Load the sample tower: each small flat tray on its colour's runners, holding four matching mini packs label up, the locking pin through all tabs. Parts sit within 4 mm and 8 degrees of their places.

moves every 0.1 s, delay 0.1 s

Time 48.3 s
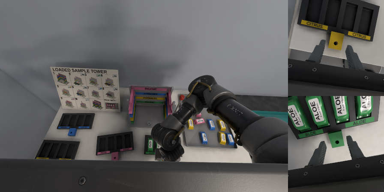C556 R525683270500600500600500494050e558596318 L370683256502586550600500497050e341571237 E501556

hold
R499506500
R500516500
R502522500
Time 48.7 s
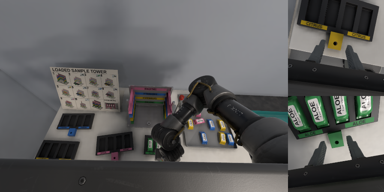C556 R525684270500600500600500495050e559597318 L370683256502587550600500497050e341571237 E501556

R502523500
R501517500
R500508500
R499502500500499500470
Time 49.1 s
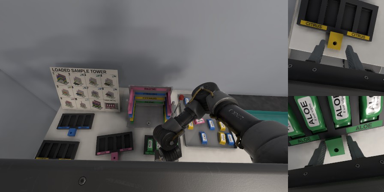C556 R525692269500600500600500494050e562602314 L370683256501587550600500497050e340571237 E501556

hold
R500500499500500500500
hold
hold
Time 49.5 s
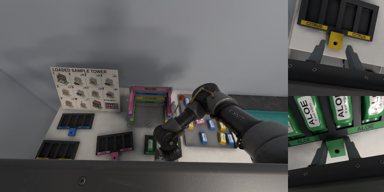C556 R525693270500600500600500495036e563603314 L370683256502586550600500497050e340571237 E501556

hold
R500496500
R500489500
R497483503500501500500
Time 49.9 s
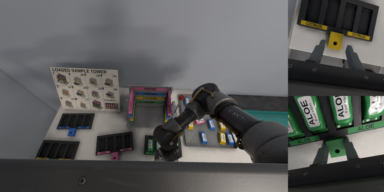C556 R525693269500600499600500495036e563603314 L370683256502587550600500497050e340571237 E501556

R490482507
R476483516501502500500
R458486527501502500500
R452491531
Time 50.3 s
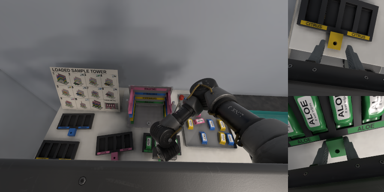C556 R520686272500600499600500493036e558598317 L370683256501586550600500497050e340571237 E501556

R459498526501497500500
R473501517502496500500
R489500508
L501499499
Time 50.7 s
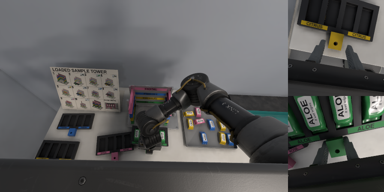C556 R504685282501600499600499495036e548593318 L370683256502587550600500497050e341571237 E501556

hold
hold
R501500509e503495503
R503500517e507492505
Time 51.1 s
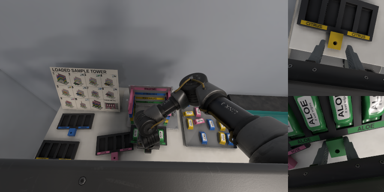C556 R503685283500600500600500496036e547593318 L370683256502586550600500497050e340571237 E501556

R504500526e511491506
R503500529e511491506
R502500533501500500500e511490506
R502499536e509489506
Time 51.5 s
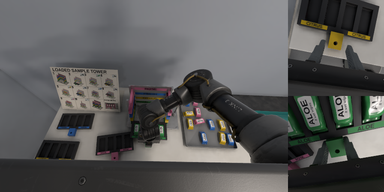C556 R504685292501600499600499496036e551590320 L370683256502587550600500497050e340571237 E501556

R502499538e509488506
R502499541 L500502501
R502499541 L500509506
R503499540 L500516510
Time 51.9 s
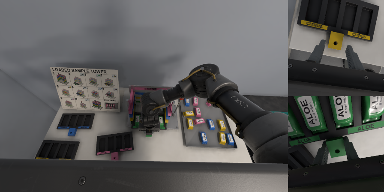C556 R505685308501600500600499496036e555585323 L370683256502587550600500497050e340571237 E501556

R502499531 L501519512
R501499522 L501518510
R501499516 L500511506
R501500513 L500504502
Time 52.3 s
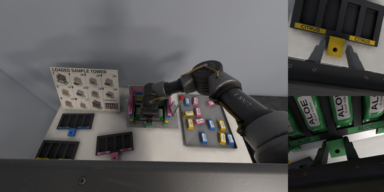C556 R505685321501600500600499496036e556583324 L370690260502586550600500497050e342576239 E501556

R501500508
hold
hold
hold
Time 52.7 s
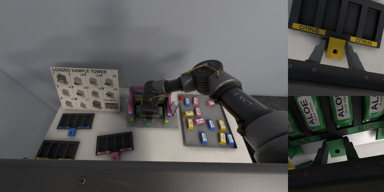C556 R505686324500600500600500496036e556582324 L370692261502586550600500497050e342577239 E501556

R501500501500499499515 L500500500500500500470
hold
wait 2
R500500500500500500500
hold
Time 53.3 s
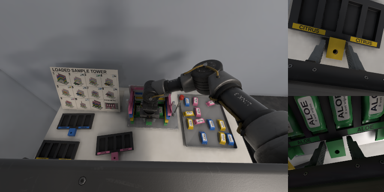C556 R506686325501600500600499496051e556582324 L370692261502586550600500497050e342577239 E501556

hold
hold
R500496499
R500490500
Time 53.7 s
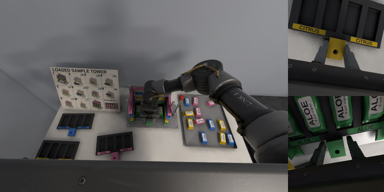C556 R506686325501600500600499496051e556582324 L370692261502586550600500497036e342577239 E501556

R500486500 L500494499
R500488500 L500484499
R502486497500502500500 L504477501500502501500
R504478494500507500500 L511475501501506500500
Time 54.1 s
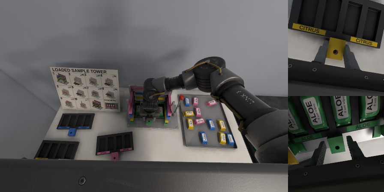C556 R506681324501600500600499496051e557579325 L370689261502587550600500497036e341574239 E501556

R509467487501516500491 L525479502502513500500
R515458477501528499500e513473507 L543483503503523500500
R519454470501536499500e510462508 L559487503503531500500
R522455468501540499500e506453508 L566487503503535500500
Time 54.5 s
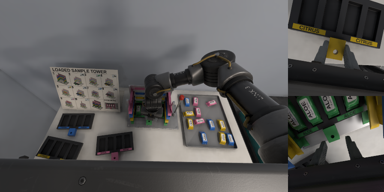C556 R509668319501600501597499474042e562572327 L380681262511586549598501478036e340569238 E501556

R524460468501541498500e501452506 L569487503503536499500
R526468469500541498500e502462503 L569487503504536498500
R528478472499541498500e507478500 L568488503503534498500
R530490475499542498500e515494500 L569490503502533498500
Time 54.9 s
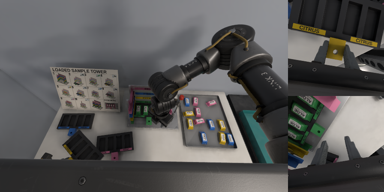C556 R518652307503600502567500426042e564554330 L408676263534584541574502433036e341572241 E501556

R533504480499542499500e522507498 L569492503502530498500
R535519485499541499500 L569495504501528498500e518535536
R536528493499541500500 L568498505501524499500e524540545
R535531502499542501500 L567500507500522500500e533542553
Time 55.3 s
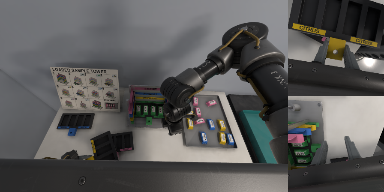C556 R531652298505600499515498401042e572556329 L435673265550583524539503408036e345582251 E501556

R536530510500541501500e557529483 L566503507500518500500e542542557
R536528514500541501500 L566505509500515500500e552539562
R536526517501541501500 L565508509500513501500
R535525521501541500500 L563510510499511502500
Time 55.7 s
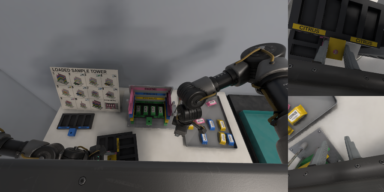C556 R545665301502600496456498410042e594567323 L462674267554583510513503401036e362600274 E501556

R534525523501540500500 L562510511499509502500
R534524526502540500500 L563511511500509502500
R534523528502540500500 L563511511500508501500e580506541
R535523528502541500500 L563511512499506501500e577503532
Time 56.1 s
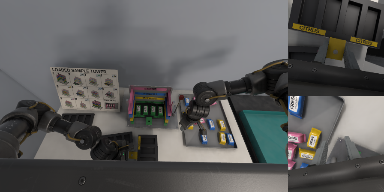C556 R559675311500600497414499449042e611573313 L488679272552586502498503400036e392608299 E501556

R530520524502535500500 L560512513499504501500e570503520
R523515518502527500500 L560513516499502501500e564505510
R514509511501516499500 L551512515499499500500e551505502
R505503505501507499500 L539509513498496499500e536505498
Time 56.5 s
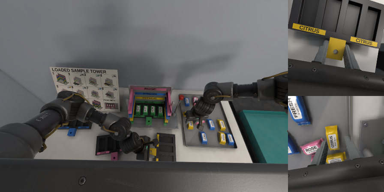C556 R571683321499600499400499497042e618577307 L513685278549587497491502400036e422610309 E501556

R500500501501502500500 L522506509499496499500
L508502505
L501500501500499499500
hold
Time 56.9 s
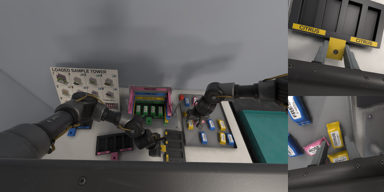C556 R573684322500600500400500504042e620577306 L525689282549587498495500400036e433611309 E501556

hold
L500504500500500498500
L500509500
L499508500
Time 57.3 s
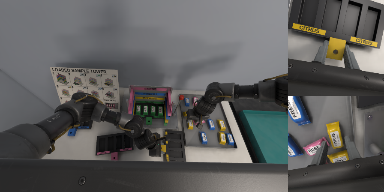C556 R573684322500600500400500504042e620577306 L525689282550587498496500400036e433612308 E501556

L500503500500500499514
L500500499
hold
hold
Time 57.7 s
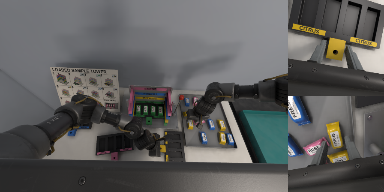C556 R573684322500600500400500504042e620577306 L525691282551586498496500400050e432613307 E501556

L499498500
L494491500
L489483501
L483481502500499501500
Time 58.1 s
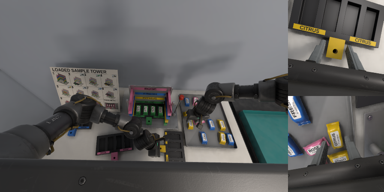C556 R573684322500600500400500504042e620577306 L524690282551586498496500400050e431613308 E501556

L475483503500498501500e480487509
L460488506500495502500e465487506
L445493510500491503500e450488500
L435495513500485504500e440490492
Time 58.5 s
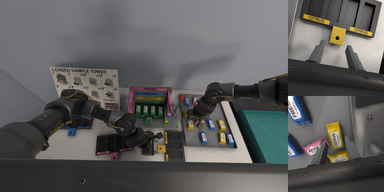C556 R573685322500600500400500504042e619577306 L513683284550587499499500400050e421608311 E501556

L431495513500480504500e436490486
L431495513500477503500e435490479
L432496513499474503500
L432496513499471503500
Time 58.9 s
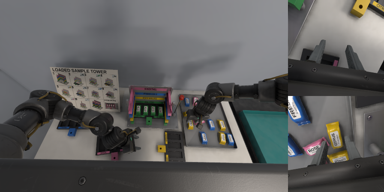C556 R573685322500600500400500504042e620577306 L486681289544589512525500403050e396603305 E501556

L431496513499470503500
L430496514499469503500e445480463
L430496513498468502500e452476464
L429495513498467502500e456473465
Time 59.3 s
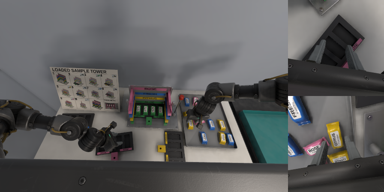C556 R573684322500600500400500504042e620577306 L458679294532591526563500422050e371597291 E501556

L430495512498468502500e462472466
L430497512498469502500e468470470
L431499511497471502500
L431502511496474502500
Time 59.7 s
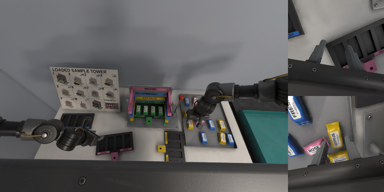C556 R573684322500600500400500504042e620577306 L428677299515593534591500459050e355585277 E501556

L431505510496476501500
L431510509495480501500
L435514508495484500500
L449514506495490500500
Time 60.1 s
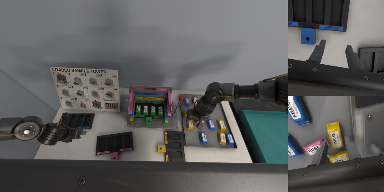C556 R573685322500600500400500504042e620577306 L399679303502595531600500492050e346575266 E501556

L464512504496495499500e498494496
L481507503
hold
hold
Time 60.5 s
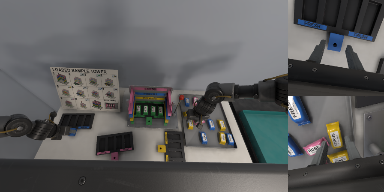C556 R573685322500600500400500504042e620577306 L383684305501597526600499501050e344571262 E501556

L501500499
hold
R499506500
R499516499
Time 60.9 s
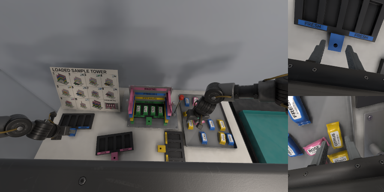C556 R573685322500600500400500504042e620577306 L383684305501597526600499501050e344572262 E501556

R499518499
R500510500500500499500
R500502500500500499484
R500500500500500500500
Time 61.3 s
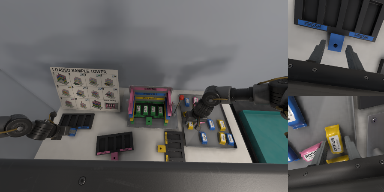C556 R573690322500600500400500503042e618581306 L383684305501597526600499501050e344572262 E501556

hold
hold
hold
hold
R500494500e500493503
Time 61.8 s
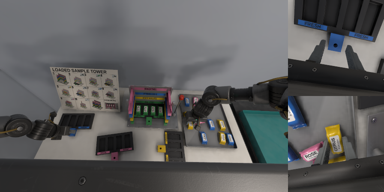C556 R573690322500600500400500503031e618581306 L383684305501597526600499501050e344572262 E501556

R500485500
R499478498500498500500
R497477493500495500500
R491479482500487500500
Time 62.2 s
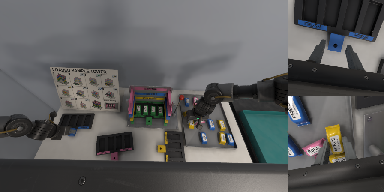C556 R573684321500600500400500502031e619577307 L383684305501597526600499501050e344572262 E501556

R485481469500476500500
R479484456499468500500
R474488450499463500500e484502511
R472494445499460500500e475509515
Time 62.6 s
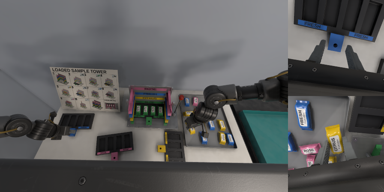C556 R566676308500600500406500466031e619574308 L383684305501597526600499501050e344572262 E501556

R472502444500460500500
R472509444500460500500
R472513446499460500500
R472515448499460500500
